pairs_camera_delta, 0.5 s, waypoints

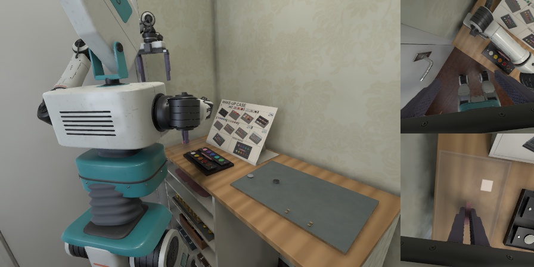R -92 48 1212, 7 94 33, 55 24 -80, 12. L -224 -276 960, 7 94 33, 97 2 -25, 128. Base. Camera 480, -7 -94 -33

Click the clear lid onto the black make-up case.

R: position x=+2 y=-47 z=-27 rotation rx=-0.1 ry=-2.1 rz=-0.8 grip=-12 | base forward=+0 left=+0 turn_left=+0.0
